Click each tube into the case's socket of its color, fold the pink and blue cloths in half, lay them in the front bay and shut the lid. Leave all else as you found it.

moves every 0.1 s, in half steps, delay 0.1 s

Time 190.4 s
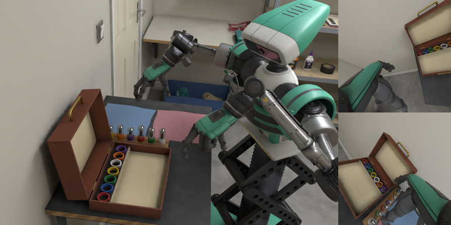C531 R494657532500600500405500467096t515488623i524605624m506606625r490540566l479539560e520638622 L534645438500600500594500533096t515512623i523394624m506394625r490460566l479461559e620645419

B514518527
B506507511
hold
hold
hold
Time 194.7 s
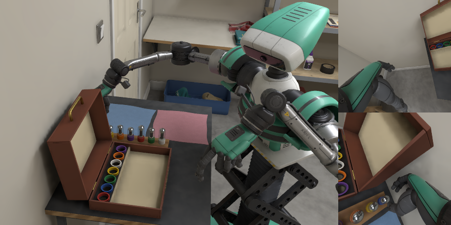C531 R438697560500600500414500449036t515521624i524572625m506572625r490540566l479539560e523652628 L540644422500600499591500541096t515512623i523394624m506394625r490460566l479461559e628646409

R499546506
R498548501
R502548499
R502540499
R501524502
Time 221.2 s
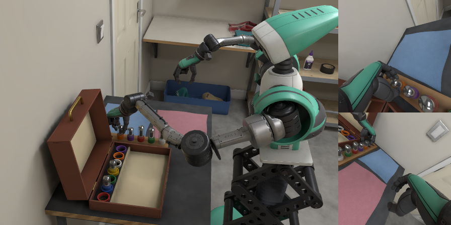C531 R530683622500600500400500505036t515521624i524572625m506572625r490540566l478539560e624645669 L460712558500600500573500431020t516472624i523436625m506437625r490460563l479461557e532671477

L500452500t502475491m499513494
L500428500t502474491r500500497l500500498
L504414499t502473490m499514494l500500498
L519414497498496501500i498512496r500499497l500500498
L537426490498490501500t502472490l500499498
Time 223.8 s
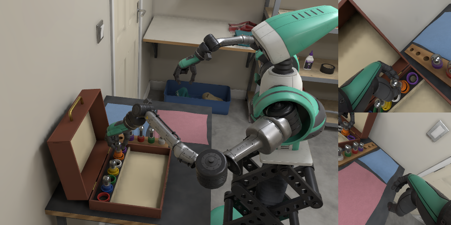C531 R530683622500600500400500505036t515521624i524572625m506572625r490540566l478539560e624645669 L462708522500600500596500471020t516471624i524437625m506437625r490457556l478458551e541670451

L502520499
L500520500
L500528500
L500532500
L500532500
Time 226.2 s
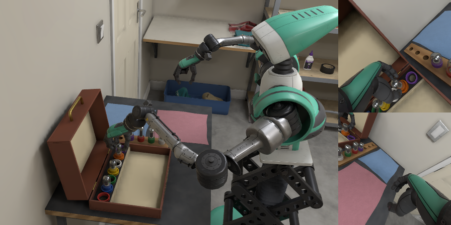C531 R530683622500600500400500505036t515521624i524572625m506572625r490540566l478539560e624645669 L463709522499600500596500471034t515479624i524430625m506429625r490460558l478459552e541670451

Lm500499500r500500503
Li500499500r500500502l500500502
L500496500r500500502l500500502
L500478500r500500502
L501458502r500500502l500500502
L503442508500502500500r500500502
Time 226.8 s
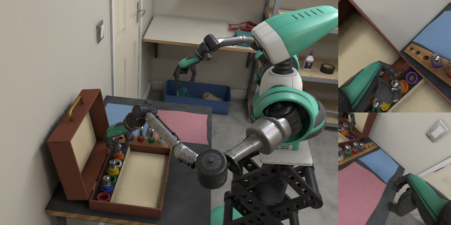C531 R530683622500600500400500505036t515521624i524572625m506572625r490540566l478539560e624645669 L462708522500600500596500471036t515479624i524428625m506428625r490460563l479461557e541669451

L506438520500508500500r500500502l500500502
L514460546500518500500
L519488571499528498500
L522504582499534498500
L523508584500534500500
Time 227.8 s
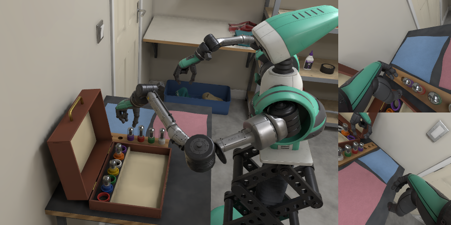C531 R530683622500600500400500505036t515521624i524572625m506572625r490540566l478539560e624645669 L471699553500600499576500435036t515479624i524428625m506428625r490460566l478461560e533667467

hold
hold
hold
hold
hold
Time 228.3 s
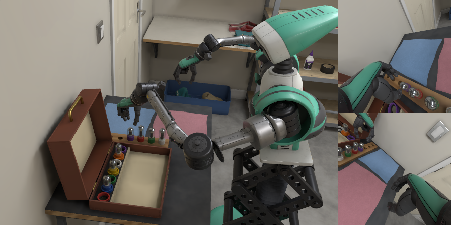C531 R530683622500600500400500505036t515521624i524572625m506572625r490540566l478539560e624645669 L471700556500600500573500432036t515479624i524428625m506428625r490460566l478461560e533668469

L500518500
L500536500
L502546499
L502548499
L500546500
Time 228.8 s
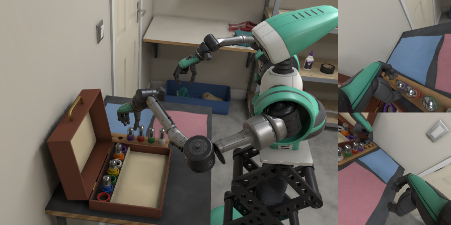C531 R530683622500600500400500505036t515521624i524572625m506572625r490540566l478539560e624645669 L472707556500600500573500432036t515479624i524428625m506428625r490460566l478461560e534670469

L500540500
L500524500
hold
hold
hold
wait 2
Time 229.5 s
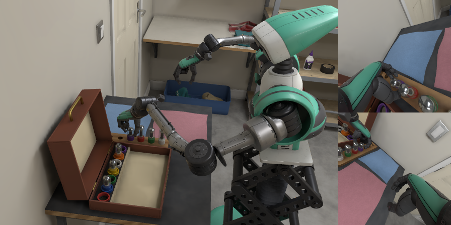C531 R530683622500600500400500505036t515521624i524572625m506572625r490540566l478539560e624645669 L471714556500600500573500432036t515479624i524428625m506428625r490460566l478461560e535674469

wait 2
L500498500t500495500i500504500m500505500
hold
Li500504500
Lt500496500i500504500m500505500
Lt500496500i500504500
Li500504500m500505500
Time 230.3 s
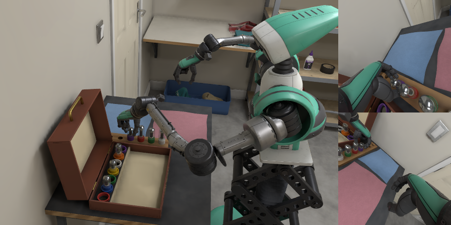C531 R530683622500600500400500505036t515521624i524572625m506572625r490540566l478539560e624645669 L471714556500600500573500432025t515473624i524433625m506434625r490460566l478461560e535674469

Lt500501500i500504500m500499500
Lt500493498i499502499m500503498
Lt502479494i499508498m500509496r500500498l501500498
Lt503468488i498513495m499515494r500500497
L502488499t502476492i498511497m499512496l501499497
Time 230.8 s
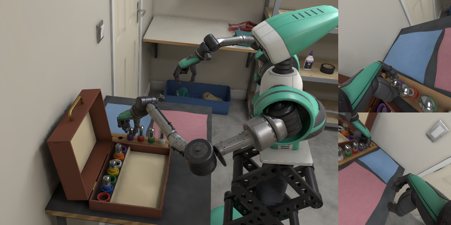C531 R530683622500600500400500505036t515521624i524572625m506572625r490540566l478539560e624645669 L471714556500600500573500432021t515471624i524435625m506435625r490460565l479461559e535674469

L502466499i498512496m499513495r500500497
L498446494500496500500r500500497l501500498
L494436485498490501500m500512495r500500497l500500498e492470491
L492444474500482500500e493472486
L489468466500472500500r500500497l500500498
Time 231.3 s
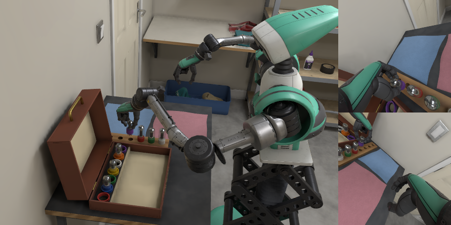C531 R530683622500600500400500505036t515521624i524572625m506572625r490540566l478539560e624645669 L471702554499600500576500435020t515471624i524436625m506436625r490460561l479460555e534670468

L487490460500468500500
L486496459500466500500r500499497l500499498
L486500459499466498500
L487500460499466498500
L487500460500466500500r499499499l500499498
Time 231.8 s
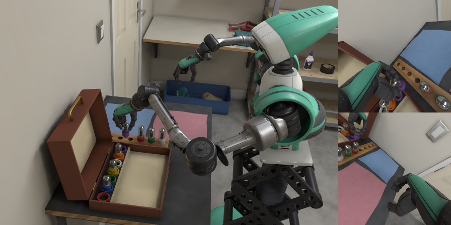C531 R530683622500600500400500505036t515521624i524572625m506572625r490540566l478539560e624645669 L467700543500600500592500462020t515471624i524436625m506436625r491459557l479459552e535668463

L486502459498466501500
L489508462498470501500
L491516472500478500500r500498499
L495516482500486500500
L497510492
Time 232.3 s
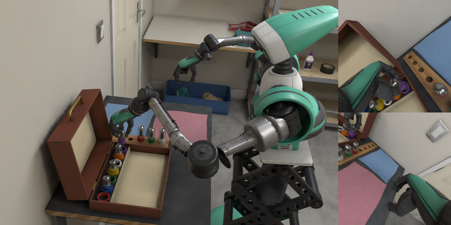C531 R530683622500600500400500505036t515521624i524572625m506572625r490540566l478539560e624645669 L464702534500600500599500487020t515471624i524436625m506436625r490458556l478458551e536669461

L501502497
hold
L500498500
L500508500
L500526500
L500538500
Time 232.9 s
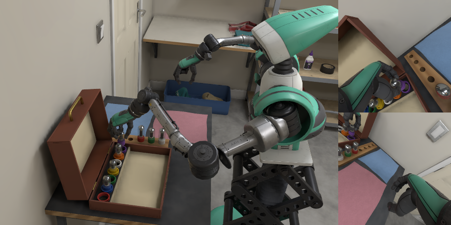C531 R530683622500600500400500505036t515521624i524572625m506572625r490540566l478539560e624645669 L464704533500600500599500488020t515471624i524436625m506436625r490457556l478458551e536670461

L500536500e503506501
L500532500
L500524500
L502524499
L502530499t502473490i498513496m500513495
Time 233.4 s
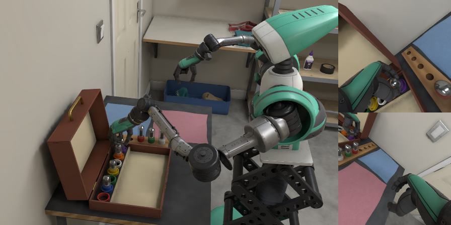C531 R530683622500600500400500505036t515521624i524572625m506572625r490540566l478539560e624645669 L464712534499600500599501488020t515471624i524436625m506436625r490457556l478458551e537672460

L499532498t502470488i498514495m500514494
L500532500t504467486i498516495m500516494
hold
hold
L500514500i497515495
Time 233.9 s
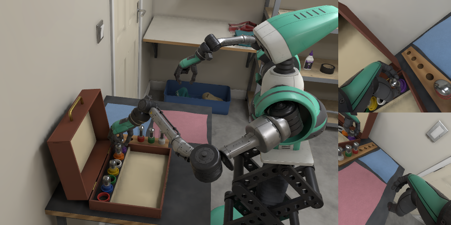C531 R531683621500600500400500505036t515521624i524572625m506572625r490540566l478539560e624645669 L464712534498600500599502488019t515471624i524437625m506436624r490457556l478458551e538672460

L500500500
L500496500
L500496500499500498500
L500496500
Lt502473490i498511496m499513495
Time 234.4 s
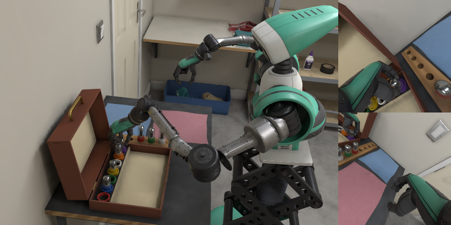C531 R530683622500600500400500505036t515521624i524572625m506572625r490540566l478539560e624645669 L464712533500600500599500488020t516471624i524437625m507436625r490457556l478458551e537672461

L500496500t502476491i498510496m499511495
Lt502472490i498512496m499513494
Lt502478493i498510497m499511496
Lt501492498i500503499m500504499
Lt500501500i500499500m500499500
Lt500501500i500499500m501499500
Lt500501500i500498500m500498500
Lt500502500i500498500m500498500
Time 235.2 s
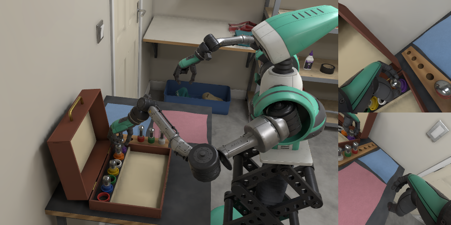C531 R530683622500600500400500505036t515521624i524572625m506572625r490540566l478539560e624645669 L464711533500600499599500488024t515473625i524435625m506434626r490457556l478458551e537672461

Lt500505500i500494500m500494500r500501501l500501501
Lt500506499i500494500r500501502
Lt500504500r500502506l500501504
Lr500501504l500501504
Lr500503505l501501506
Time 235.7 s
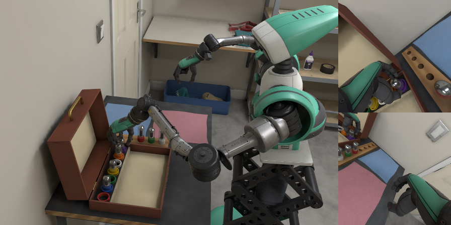C531 R530683622500600500400500505036t515521624i524572625m506572625r490540566l478539560e624645669 L464711533500600499599500488036t515479624i524428625m506428626r490459560l478460553e537672461

Lr500502504l501501504
L500496500l501501504
L500476500l500500502
L501454502r500499501
L505436504500502500500r500499501
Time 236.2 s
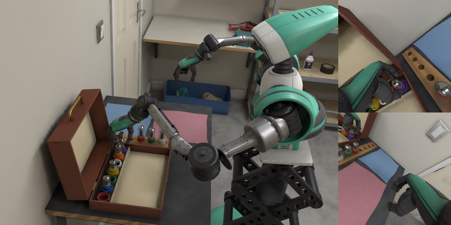C531 R530683622500600500400500505036t515521624i524572625m506572625r490540566l478539560e624645669 L464708533500600500599500488037t515479624i524428625m506428626r490461564l479461559e537671461

L511432509500508500500r500499501
L520452523500520500500e493480497
L531482535500530500500r500500501
L536500539500536500500
L537504540500536500500
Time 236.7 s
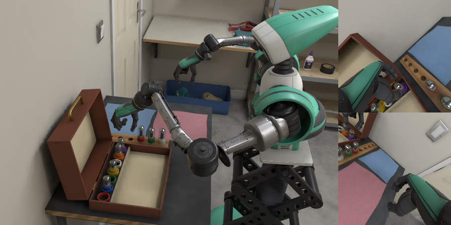C531 R530683622500600500400500505036t515521624i524572625m506572625r490540566l478539560e624645669 L469697539499600499596500472037t515479624i524428625m506428626r490460566l478461559e535667461

L537506540502536499500
L536506543502536499500
L535506541500536500500
L534508540500534500500
L531506535502528499500
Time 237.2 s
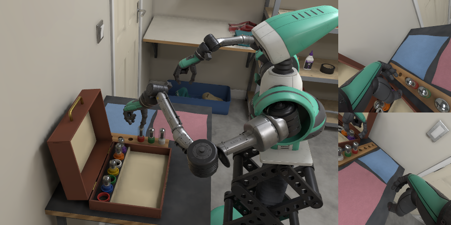C531 R530683622500600500400500505036t515521624i524572625m506572625r490540566l478539560e624645669 L479698550499600499581500442037t515479624i524428625m506428626r490460566l478461559e536669462

L524504525500522500500
L512502514500512500500
hold
hold
hold
L502520499
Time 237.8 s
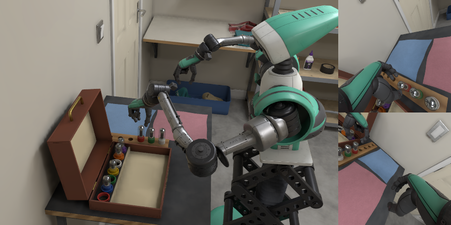C531 R530683622500600500400500505036t515521624i524572625m506572625r490540566l478539560e624645669 L483699555500600500573500431037t515479624i524428625m506428626r490460566l478461559e535670463

L502540499
L499550498e508512494
L499544498
L500528500
hold
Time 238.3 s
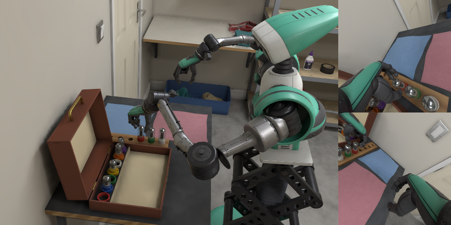C531 R530683622500600500400500505036t515521624i524572625m506572625r490540566l478539560e624645669 L483709555500600500573500431037t515479624i524428625m506428626r490460566l478461559e537672463

hold
hold
Lt500495500i500504500m500506500
hold
Lt500495500i500504500m500506500
Lt500495500i500504500m500506500
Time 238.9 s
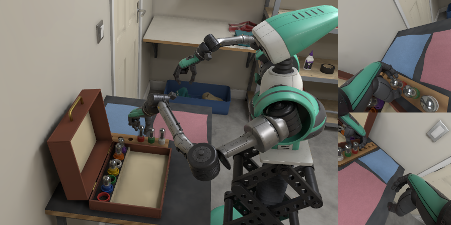C531 R530683622500600500400500505036t515521624i524572625m506572625r490540566l478539560e624645669 L483710555500600500573500431028t515475624i524431625m506433626r490460566l478461559e537673463

Lt500496500i500504500m500506500
Lt499500500i500504500m500501499
Li500504500m500500499
Li499504500
Lt500497499i499500500m500502499
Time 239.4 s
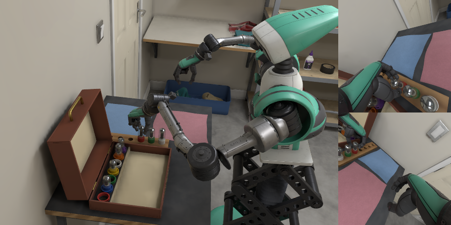C531 R530683622500600500400500505036t515521624i524572625m506572625r490540566l478539560e624645669 L483710555500600500573500431024t515475625i524436625m506435625r490460566l478461559e537673463

Lt502483495i499505498m500507497r500499498l501500499
Lt503471490i498511496m499513495r500500497l501500497
Lt503469489i498514495m499515494
L502486499t502476492i498512496m499512495r500500497
L502466499m500512495r500500497l500500498
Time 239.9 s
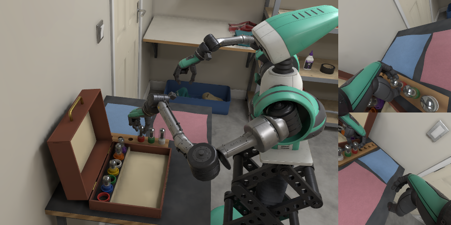C531 R530683622500600500400500505036t515521624i524572625m506572625r490540566l478539560e624645669 L483710555500600499573500431020t515471624i524436625m506437625r490460563l479461557e537673463

L500442500r500500497l500500498
L500420500r500500497l500499498
L499408496
L498408489r500499497l500499498
L491426465501496497500
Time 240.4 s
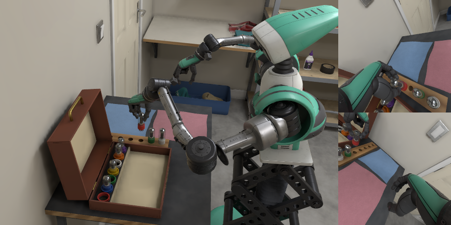C531 R530683622500600500400500505036t515521624i524572625m506572625r490540566l478539560e624645669 L482691554500600500573500432020t515471624i524436625m506437625r491460559l479460554e535667463

L480458431502492499500e510478457
L471484408500488500500r499499499l500499498e522486439
L469496400500488500500e527492440
L470500399500488500500
L471500401500488500500r500499499
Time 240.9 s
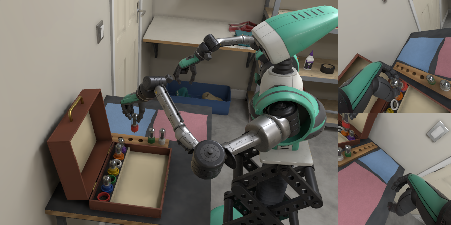C531 R530683621500600500400500505036t515521624i524572625m506572625r490540566l478539560e624645669 L476683534500600500579500438020t515471624i524436625m506437625r490459557l478458551e538662453

L470500402499488498500
L470500402499488498500
L470500399498488501500
L470500399498486501500
L470498402500486500500
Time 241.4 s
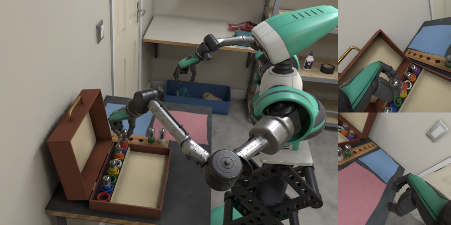C531 R530683622500600500400500505036t515521624i524572625m506572625r490540566l478539560e624645669 L469683506500600500585500448020t515471624i524436625m506437625r490458556l478458551e547660440

L470500402500488500500e526484470
L469500400500488500500
L470498399500488500500
L473504403500488500500
L472508405498488501500t501475491i498513495m499513494r500499499
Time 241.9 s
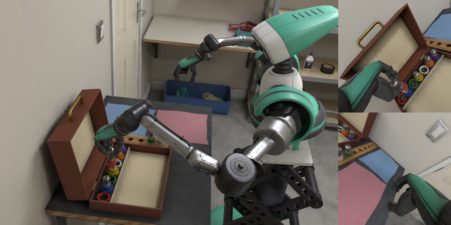C531 R530683622500600500400500505036t515521624i524572625m506572625r490540566l478539560e624645669 L461683479500600500591500458020t515471624i524436625m506437625r490458556l478458551e554657432

L477526426498490501500
L486552459t502472490i498515495m499514494
L494566485500498500500t503469488i498516495m500516493
L499562496t502476492i498512496m500512495
L501544502t502477492
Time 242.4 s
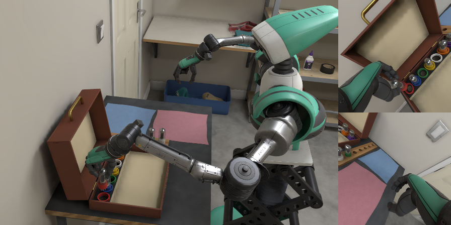C531 R530683622500600500400500505036t515521624i524572625m506572625r490540566l478539560e624645669 L457695466500600500593500463020t515471624i524437625m506437625r490457556l478458551e557659430

L501520502
hold
hold
L501516502
L498534501
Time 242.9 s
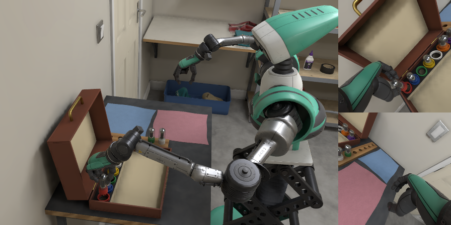C531 R530683622500600500400500505036t515521624i524572625m506572625r490540566l478539560e624645669 L457699466500600500593500463020t515472624i523437625m505437625r490457556l478458551e558660430

L498540501
L500536500
L502530499e503500498
L500524500
L500528500t502475491
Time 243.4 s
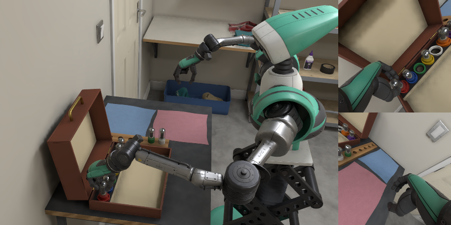C531 R530683622500600500400500505036t515521624i524572625m506572625r490540566l478539560e624645669 L456708466500600500593500463020t515472624i523437625m505437625r490457556l478458551e558662430

L500534500t502471489i498514495m500514494
L502536499t504467487i498514495m500515494
Lt505466486i498515495
hold
Lm500515493
L500530500
L500514500
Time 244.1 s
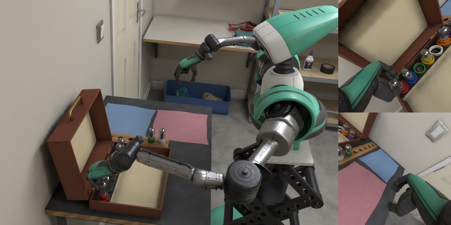C531 R531683622500600500400500505036t515521624i524572625m506572625r490540566l478539560e624645669 L457708466498600500593502463019t515471624i523437625m506437624r490457556l478458551e558662430

L500500500
L500496500
L500494500
hold
Lt503473490i498512496m499513495
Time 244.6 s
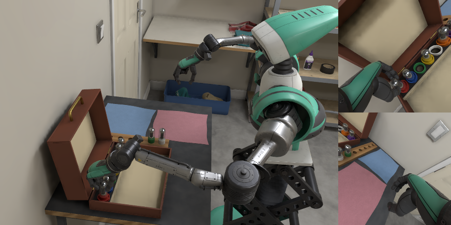C531 R530683622500600500400500505036t515521624i524572625m506572625r490540566l478539560e624645669 L457708466500600500593500463020t515471624i524437625m507437625r490457556l478458551e558662430

Lt503472490
Lt503469488i498514495m499515494
Lt502475491i498511496m499512495
Lt501491498i499504499m500504499
Lt500501500i500499500m500499500
Lt500501500i500499500m500499500
Lt500501500i500498500m500498500
Lt500501500i500498500m500498500
Lt500505499i500494500m500494499r500501501l500501501
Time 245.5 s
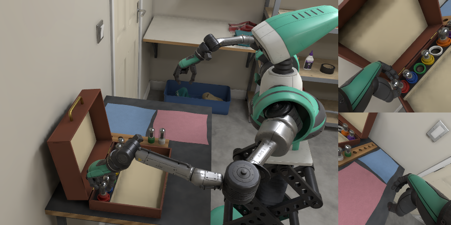C531 R530683622500600500400500505036t515521624i524572625m506572625r490540566l478539560e624645669 L456707466500600500593500463025t515475624i524434625m506435625r490457556l478458551e558662430

Lt500506500i500494500m500494500r500501502
Lt500504500m500495500r500501505l501502505
Lt500501500r500501504l501501504
Lr500501507l501502504
Ll501502503
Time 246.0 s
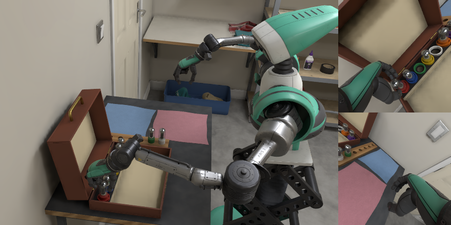C531 R530683622500600500400500505036t515521624i524572625m506572625r490540566l478539560e624645669 L456707466500600500593500463036t515479624i524428625m506428625r490459560l479460555e558662430

L500496500r500501505l500501503
L500476500r500500502
L502456503
L509448520500502500500l500499501
L519454543500504500500
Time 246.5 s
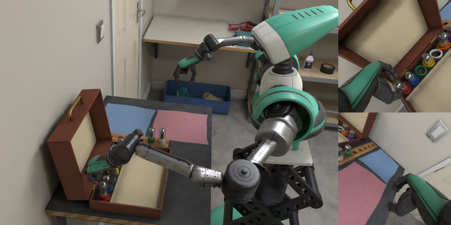C531 R530683622500600500400500505036t515521624i524572625m506572625r490540566l478539560e624645669 L457701467500600500593500463036t515479624i524428625m506428625r490460566l479462559e558661430

L531472566500508500500
L537492583500512500500
L540504591500512500500
L541504593502512499500
L541504593502512499500e486504512
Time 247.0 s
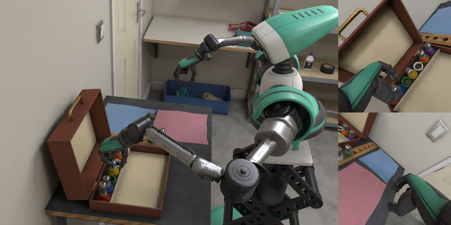C531 R530683622500600500400500505036t515521624i524572625m506572625r490540566l478539560e624645669 L465697487500600500589500455036t515479624i524428625m506428625r490460566l478461559e557661430

L541504593500512500500
L541502593500512500500
L540502591500512500500
L540502591500512500500
L540504591500512500500
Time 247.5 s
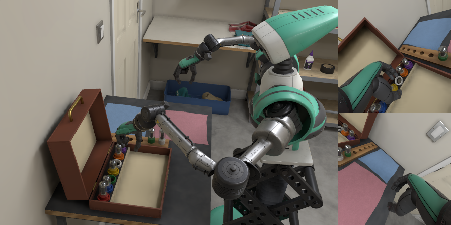C531 R530683622500600500400500505036t515521624i524572625m506572625r490540566l478539560e624645669 L476698512500600500584500445036t515479624i524428625m506428625r490460566l478461559e552663435

L540502591502512499500
L541502593502510499500
L541504593500510500500
L540504591500512500500e469510550
L537502583500512500500
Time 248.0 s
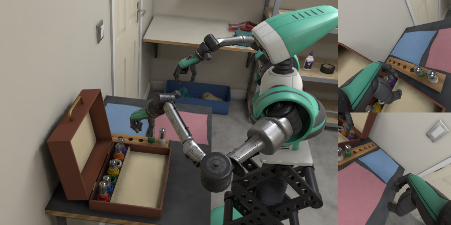C531 R530683622500600500400500505036t515521624i524572625m506572625r490540566l478539560e624645669 L487699538500600500578500437036t515479624i524428625m506428625r490460566l478461559e544669447

L533502574500510500500
L527502557500508500500
L517500539
L509500520
hold
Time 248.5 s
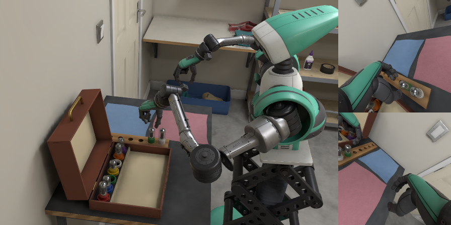C531 R530683622500600500400500505036t515521624i524572625m506572625r490540566l478539560e624645669 L494699554500600500573500432036t515479624i524428625m506428625r490460566l478461559e538671458

hold
hold
L499514498500502500500
L499528498
L500538500
L500540500
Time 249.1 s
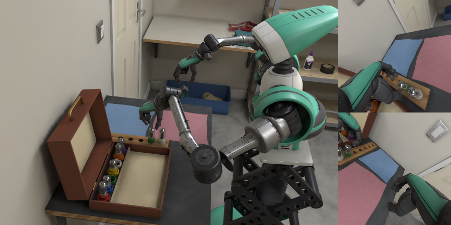C531 R530683622500600500400500505036t515521624i524572625m506572625r490540566l478539560e624645669 L494702554500600500573500431036t515479624i524428625m506428625r490460566l478461559e538672458

L500538500
L500534500
L502520499
hold
hold
